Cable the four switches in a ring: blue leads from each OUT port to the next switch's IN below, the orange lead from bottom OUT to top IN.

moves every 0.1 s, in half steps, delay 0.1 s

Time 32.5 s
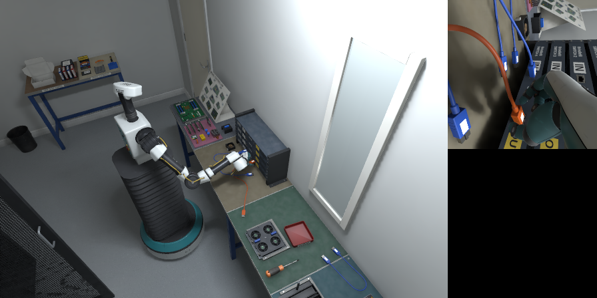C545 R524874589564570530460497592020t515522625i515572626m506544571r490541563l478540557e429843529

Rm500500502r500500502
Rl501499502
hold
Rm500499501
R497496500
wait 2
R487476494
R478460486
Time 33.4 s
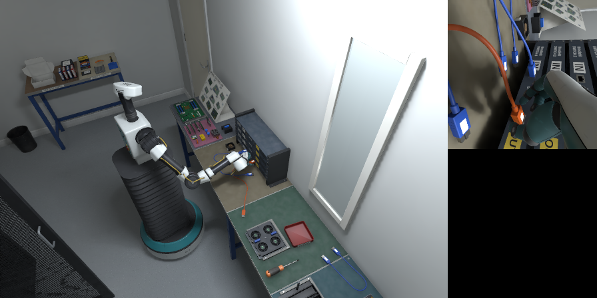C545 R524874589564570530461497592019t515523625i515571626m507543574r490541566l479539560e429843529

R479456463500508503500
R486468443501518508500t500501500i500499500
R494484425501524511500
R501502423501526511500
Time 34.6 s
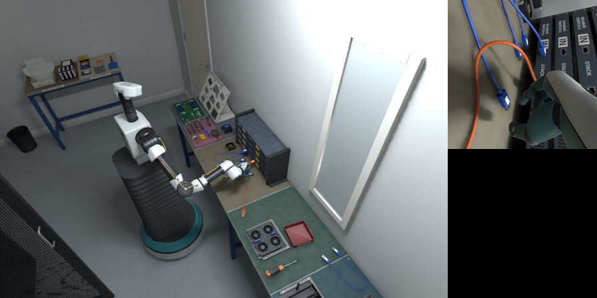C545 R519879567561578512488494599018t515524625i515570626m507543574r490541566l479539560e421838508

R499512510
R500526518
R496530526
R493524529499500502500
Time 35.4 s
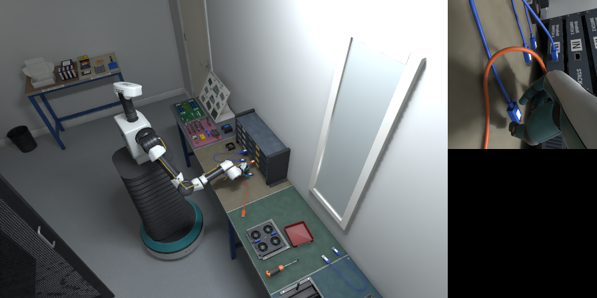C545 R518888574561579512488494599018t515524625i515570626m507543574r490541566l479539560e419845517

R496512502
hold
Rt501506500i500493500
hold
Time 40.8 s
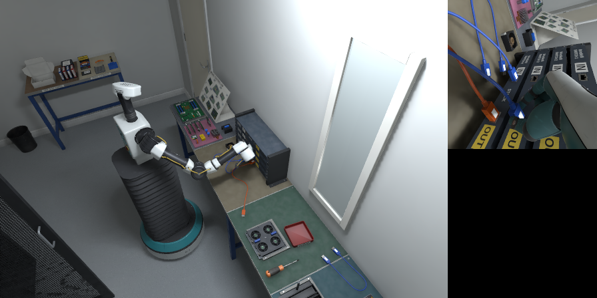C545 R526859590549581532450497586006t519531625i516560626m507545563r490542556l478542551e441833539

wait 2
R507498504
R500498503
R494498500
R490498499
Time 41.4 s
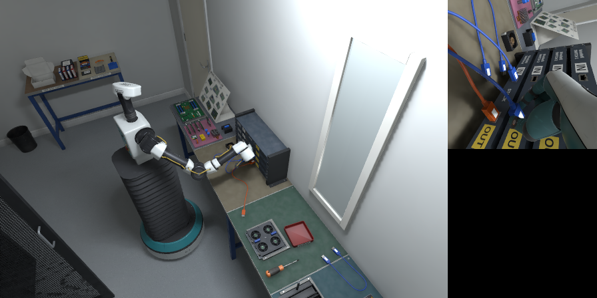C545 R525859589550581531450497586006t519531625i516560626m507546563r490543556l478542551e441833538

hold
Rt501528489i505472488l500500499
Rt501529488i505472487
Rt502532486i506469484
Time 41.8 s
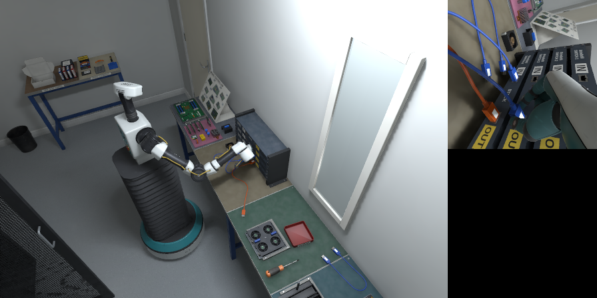C545 R525859589550581531450497587007t518531625i516561626m507546563r490543556l478542550e440834536

R493498499500498500500t501526490i504474489
Rt500509498i501491498
Rt500499500i500501500
Rt500497500i499503500
Rt500496499i499505499
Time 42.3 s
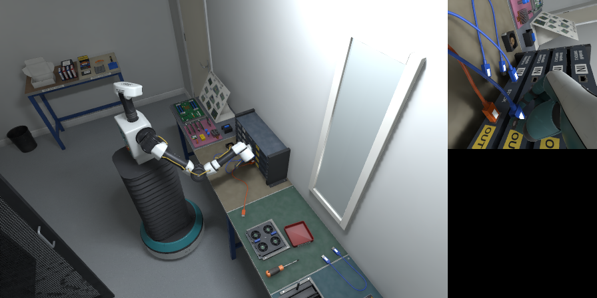C545 R525859589550580532450497586009t517530625i516562627m507546563r490543555l478542550e440834536

Rt500491499i500511499m500498504r500498504l501499503
Rt499493499i500508499m500497505l501497504
Rt499497500i500504500m499500506r500498507l500499504
Rt499501500m499500506r500500504l500499503
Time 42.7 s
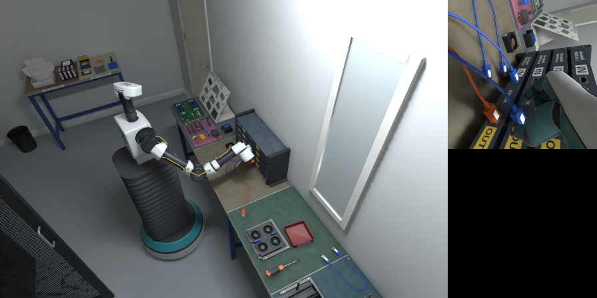C545 R524860589550581532450497586020t517522624i515571625m507543566r490542559l478540553e440834536

Ri500499500m500500506r500500502
Rm500499504r500500502l501500502
Rm500500502
Rt499501500m500501501r500500502l500500502
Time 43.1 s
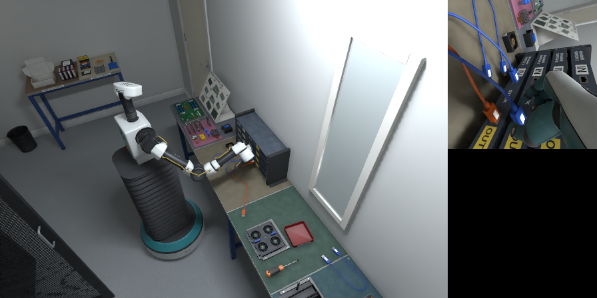C545 R524860589550581532450497586019t516522624i515571625m506543573r490541563l478539556e440834536

R496492499t499500500r500500502l500499502
R488476492l500500502
R479460484499504502500m500500501r500499501
R482456478491520513500
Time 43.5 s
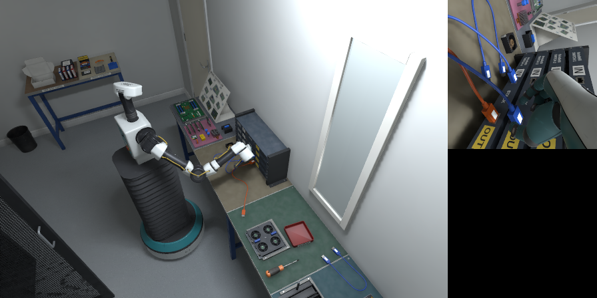C545 R523857588550581531450497587019t515523624i515571625m506544574r490541566l478539559e439834534

R488462474482538524500
R497474476482552527500
R503486479483558525500
R506490481489562525500
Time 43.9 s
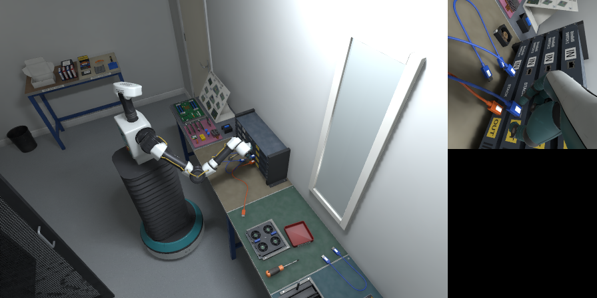C545 R522851582542590508478501597019t515523624i515571625m506543574r490540566l478539559e439833532

R505490483494566522500
R503492484498566520500
R503492484501566520500
R506490484504566517500
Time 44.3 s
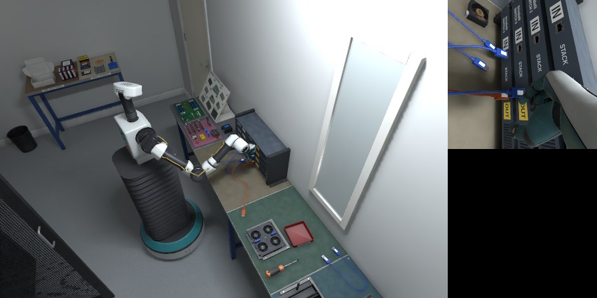C545 R523850577525596489524505597019t515523624i515571625m506543574r490540566l478539559e439835536

R505492486505564515500
R502494486507564514500
R502492483508566512500
R502492483511566509500
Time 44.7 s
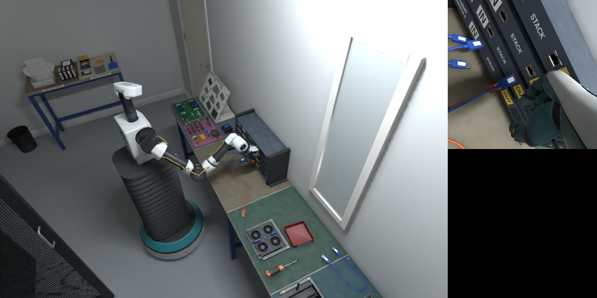C545 R523850573507599486566506575019t515523624i515571625m506543574r490540566l478539559e439836539

R502492483510568506500
R502494483510568504500
R500494484511566502500
R500494484514566499500
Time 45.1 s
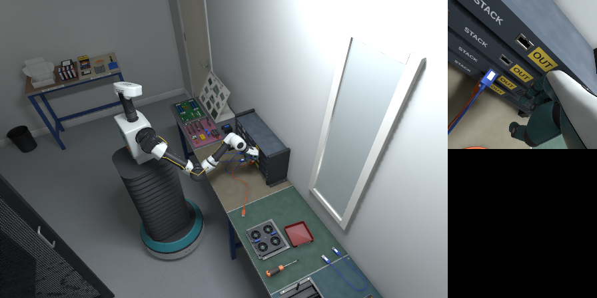C545 R524849569497600493594505534019t515523624i515571625m506543574r490540566l478539559e438838541

R500494482514566496500
R499494480514564493500
R497492482516564490500
R496494483518564489500
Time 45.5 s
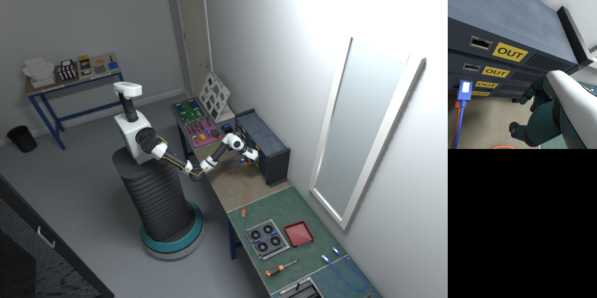C545 R525848566500600506599501487019t515523624i515571625m506543574r490540566l478539559e436841542

R497494482518564486500
R497494482517564483500
R495494482519562482500
R495496482520562480500
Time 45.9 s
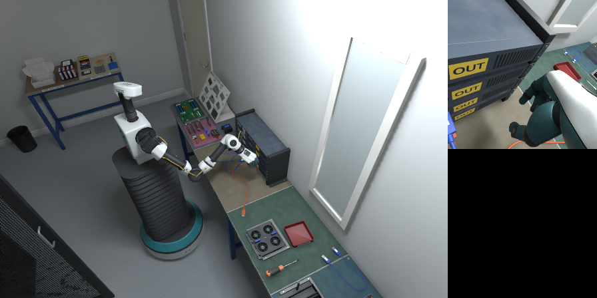C545 R525848562516597516582496443019t515523624i515571625m506543574r490540566l478539559e433844544

R496494480520560477500
R496494480520562477500
R497494479518562476500
R497494479517558472500
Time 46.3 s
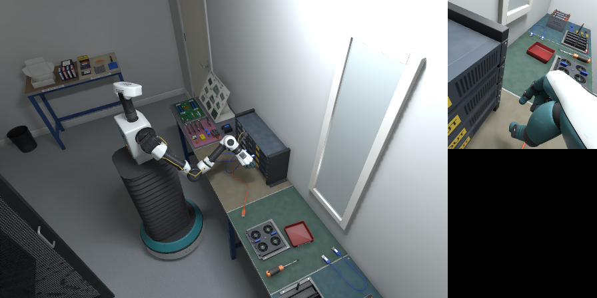C545 R526847558539590517548496412019t515523624i515571625m506543574r490540566l478539559e430847547

R497494479516552469500
R496496480514542472500
R496496486509530478500
R497496492505516488500
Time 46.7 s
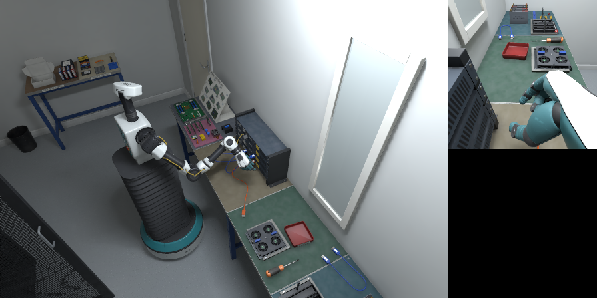C545 R526846553561579509514500401019t515523624i515571625m506543574r490540566l478539559e428849550

hold
hold
hold
B500503500
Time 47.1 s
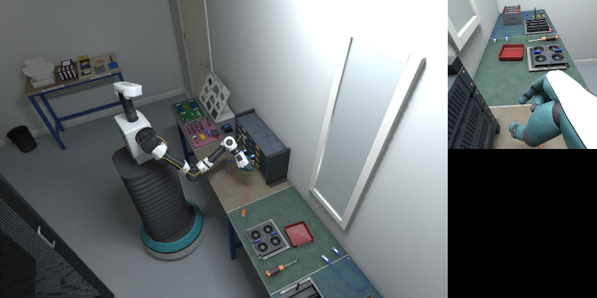C545 R526846552564576507510501400019t515523624i515571625m506543574r490540566l478539559e427849550

B501510500
B503521499
R495492509498500499500 B504532499
B505542499
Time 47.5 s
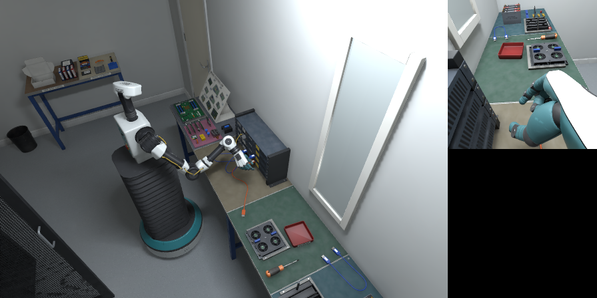C545 R525846555564577507510501400019t515523624i515571625m506543574r490540566l478539559e425849554

B507551498
R496496502 B508557498
B508562498
B508565498
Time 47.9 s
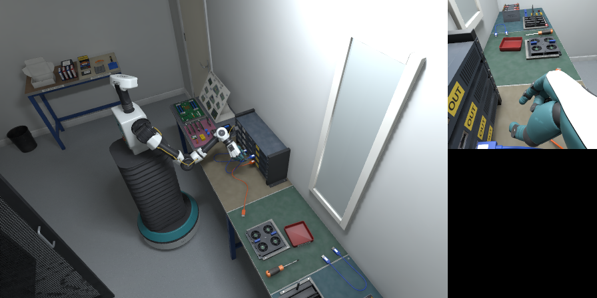C545 R515846575564576507509501400019t515523624i515571625m506543574r490540566l478539559e416849573

B508567497
B508565497
B508563498
B508558498
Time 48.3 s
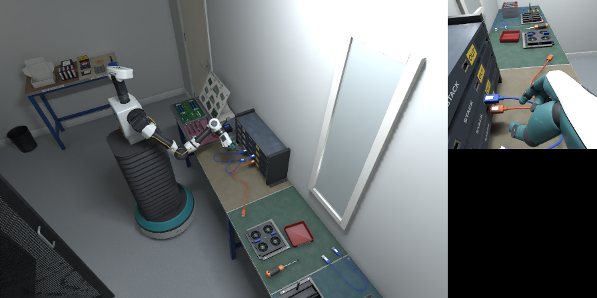C545 R500846602564576506508500400019t515523624i515571625m506543574r490540566l478539559e403849598

B507552498
B505543499
B504534499
B503523499
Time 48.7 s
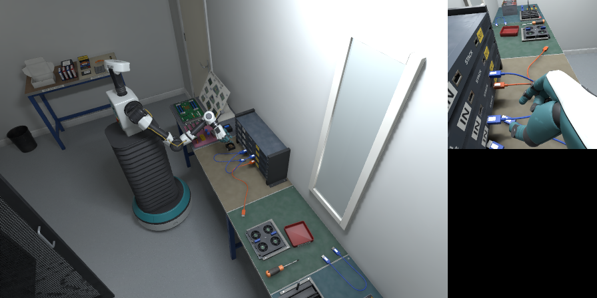C545 R491846621564576505508500400019t515523624i515571625m506543574r490540566l478539559e393849618

B501513499
hold
hold
hold
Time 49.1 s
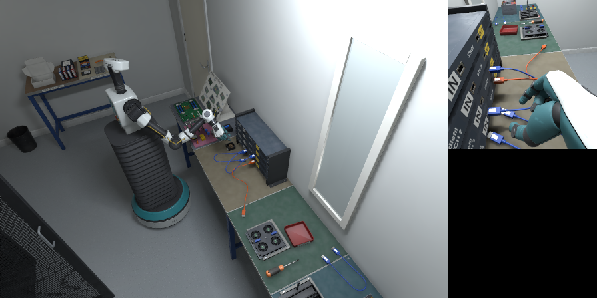C545 R489846624564576505508500400019t515523624i515571625m506543574r490540566l478539559e390849623

hold
hold
R502512510
R512536511i500499500
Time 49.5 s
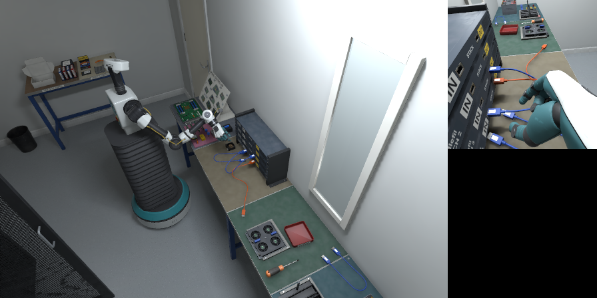C545 R489846624564576505508501400019t515523624i515571625m506543574r490540566l478539559e390849624

R521556513500502500500i499500500
R526568515i500499500
R527574518
R524572518
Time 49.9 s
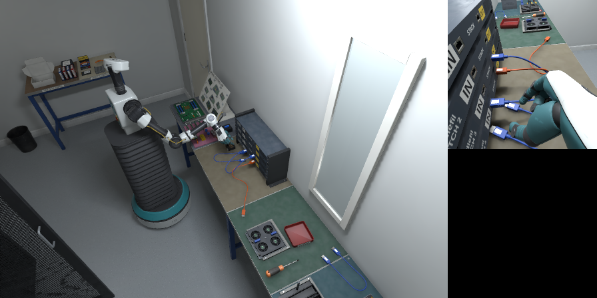C545 R495860627564577505507501400019t515523624i515571625m506543574r490540566l478539559e389850627

R518564516
R514558512
R509548505
R505536504
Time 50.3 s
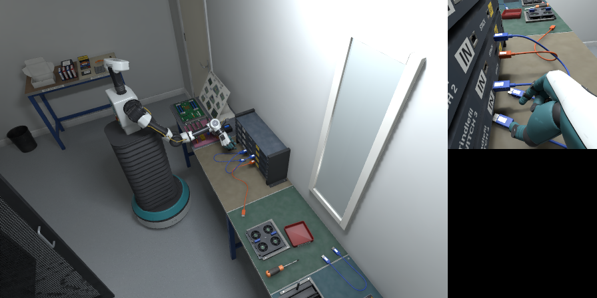C545 R499874630564577505507501400019t515523624i515570625m506543574r490540566l478539559e389849632

R500518503
hold
hold
hold
hold
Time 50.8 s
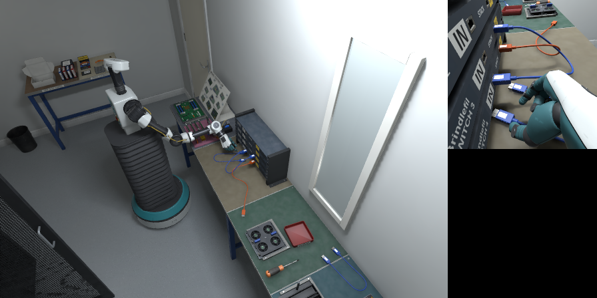C545 R500878630564576505507501400019t515523624i515570625m506543574r490540566l478539559e389849633

hold
R498496499498502499500
hold
R497496500500500500500
hold
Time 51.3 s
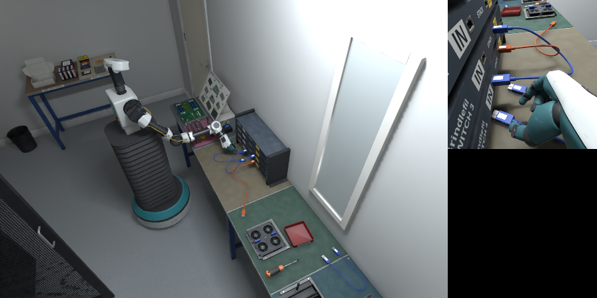C545 R500878630565576504506500400019t515523624i515570625m506543574r490540566l478539559e390849633

hold
hold
R507510501
R518526500
R526536501
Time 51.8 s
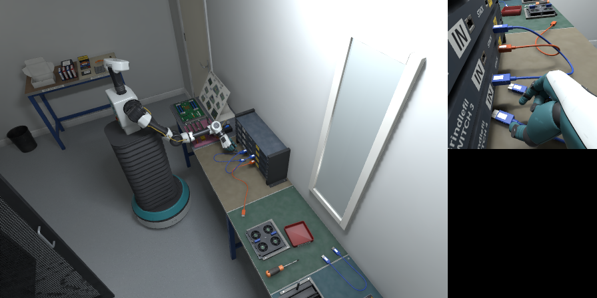C545 R500878630564576504506500400019t515523624i515570625m506543574r490540566l478539559e390849634

R524538503
R516532503
R506524502
R499512502
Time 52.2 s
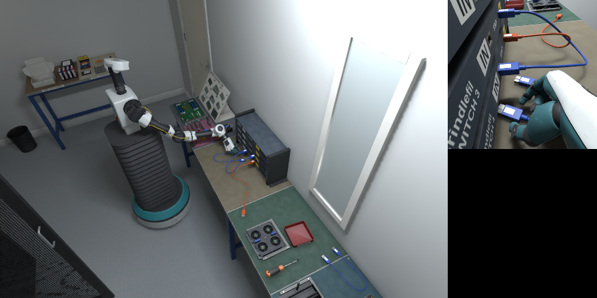C545 R506887630564577504506500400019t515523624i515570625m506543574r490540566l478539559e395844638

hold
R497498500
Rt500504500i500495500
hold
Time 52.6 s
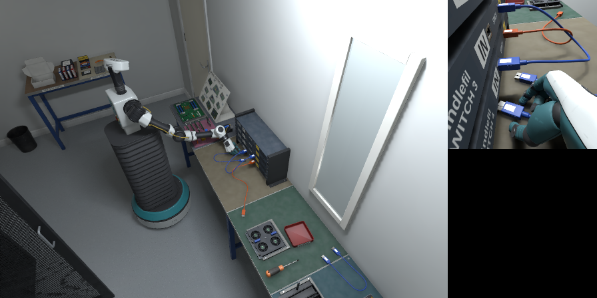C545 R506890630565576504506500400019t515523624i515570625m506543574r490540566l478539559e395843638

Ri500495500
Rt500503501i500494500
Rt500503500i500494499
Rt499504500i500493499
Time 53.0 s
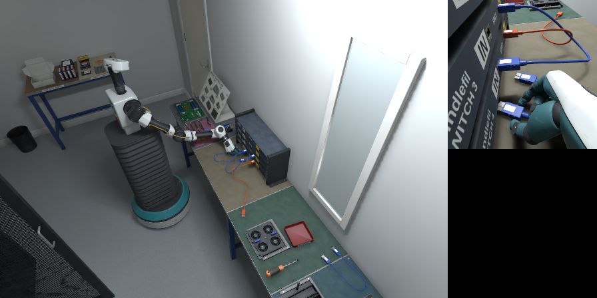C545 R506890630565576504506500400013t515527624i515566626m506544574r490540566l478539559e396843638

Rt499505500i500494500
Rt499502499i500498499
Rt500508498i501492497m500500498r500500499l501500499
Rt501515495i502486494m500500497r500500497l501500497
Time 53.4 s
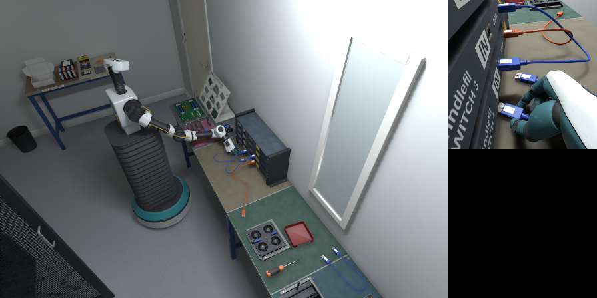C545 R506890630565576504506500400009t515529625i515562626m506544574r490540566l478539559e396843638

Rt501518495i502485495m500500497
R497496500498500499500m500500497r500500497l500500497
Rm500500497r500500497
Rt500514496i502487496m500500497r500500497l500501498
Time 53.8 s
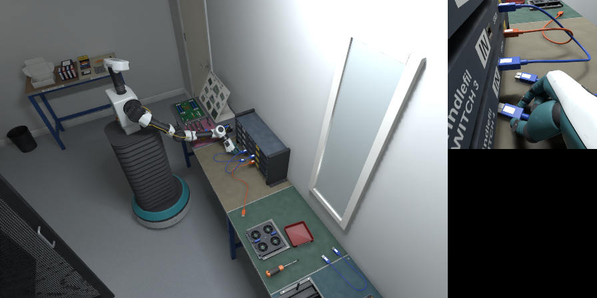C545 R506890630565576504506500400007t516530624i516560625m506544571r490540563l479540556e396843638

Rt500512496i502489496m500500497r500500497l501501498
R496496499t500509498i501492498m500500497r500500497l500501498
R489490498t500510497i501491497m500500497r500501497l500501498
R480482496m500500497l500500498
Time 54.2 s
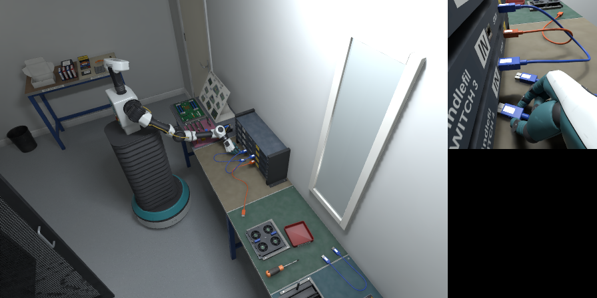C545 R506890630565576504506500400008t516529624i515561625m507544567r491540558l479541553e395843638

R476466494i502490497m500500497l500501498
R473452495r499501499
R472442499498500496500
R472438502495500490500
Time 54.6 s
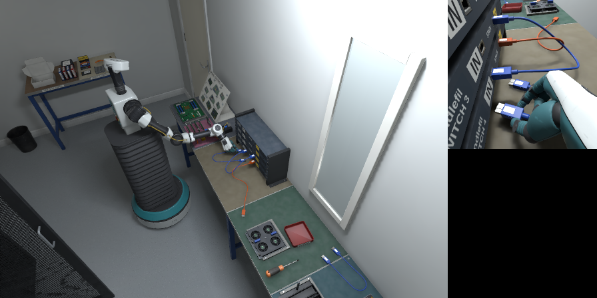C545 R501883629565576504506500400008t515530624i516561625m507544564r490541557l478542551e391848634

R466434502493502483500t501513497i501488496m500501499r500502499
R459430501490506478500t502515496i502485495
R450420499490508478500t502513497i502488496
R449408500492508479500t502515496i503485495
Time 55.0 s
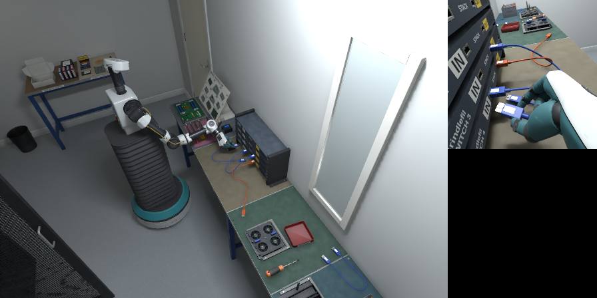C545 R495871629573569499504494400008t515530624i515561625m507545563r490543556l478542551e384854631

R448394502490510478500t502517495i503483494
R448386505488512474500t502519493i503481492
R449382506487514470500t502522492i503479491
R448382508485516466500t502523492i503478491
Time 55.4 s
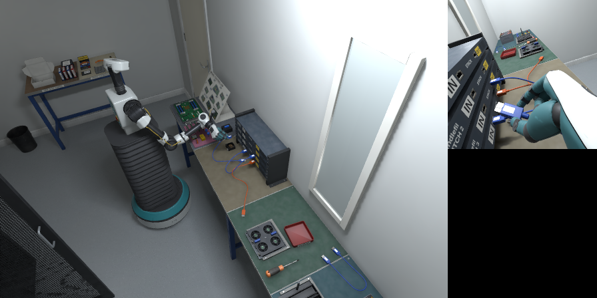C545 R483846629584553488494486401007t516530624i517561625m507545563r490543556l478542551e379857630

R448384510482518463500
R448382510483520461500
R451380513485520463500t504522492i501478490
R454382518486520464500
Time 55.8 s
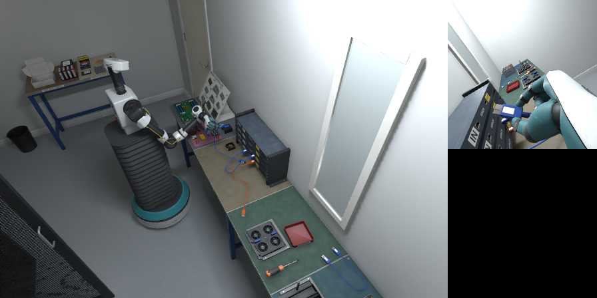C545 R473820630592527471476479405007t514531624i519560625m507545563r490543556l478542551e377857635

R455382524492520466500
R457386531497516470500
R458394538497514473500
R460404542496514475500
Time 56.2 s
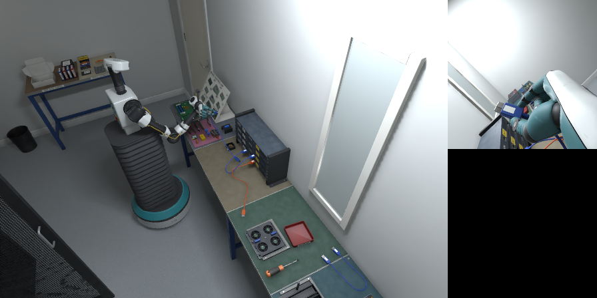C545 R464795635590504458459482411007t516530624i516560625m507545563r490543556l478542551e382853646

R466414539497514476500
R469422532496514478500
R475432526497510482500
R479440524500506484500
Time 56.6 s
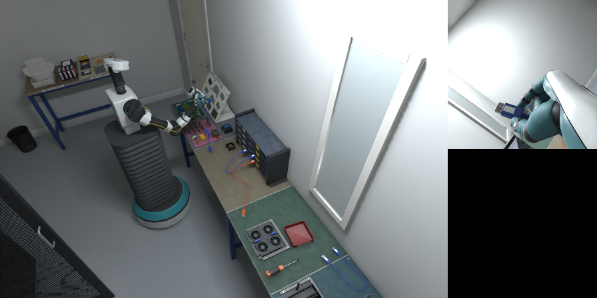C545 R458779642586490449448486415007t516530624i516560625m507545563r490543556l478542551e386845657

R479446527502502489500
R481454531502500491500
R484466531502500491500t504523492i504479491
R486474528
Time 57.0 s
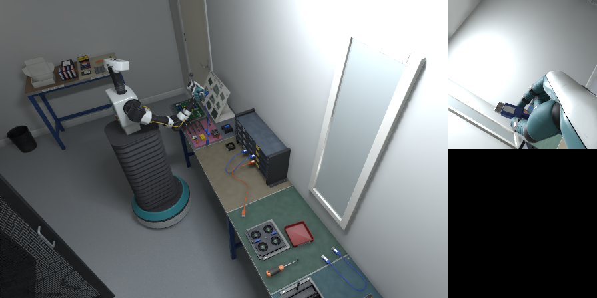C545 R453767648583483447445493417007t516530624i516560625m507545563r490543556l478542551e388839664

R491484519501500496500
R494490510
Rt505523492i499478490
hold
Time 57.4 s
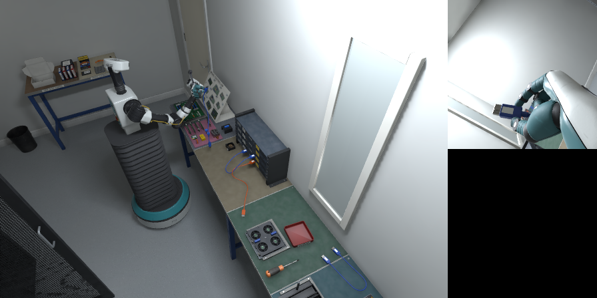C545 R452765652582481446445495417007t515531624i521560625m507545563r490543556l478542551e388837668

hold
hold
hold
R496496502t506523491
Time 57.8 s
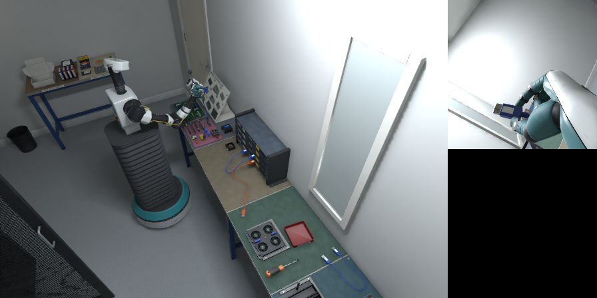C545 R452765652582481446445495417007t516530624i520560625m507545563r490543556l478542551e388837668

hold
hold
hold
hold
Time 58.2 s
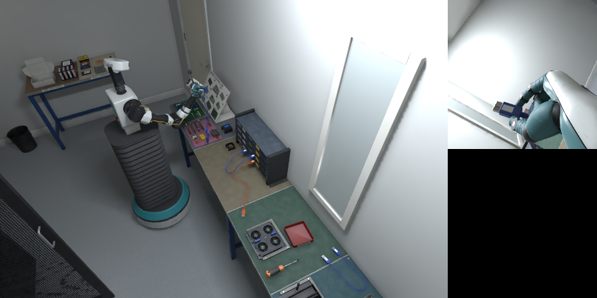C545 R452765652582481446445495417007t519530624i520560625m507545563r490543556l478542551e388837668

hold
hold
hold
hold
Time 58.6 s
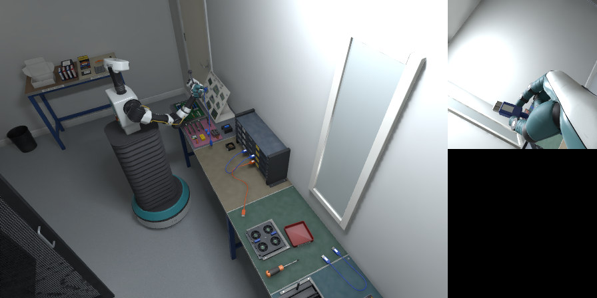C545 R452765652582481446445495417007t519530624i520560625m507545563r490543556l478542551e388837668

hold
R496498502
hold
hold
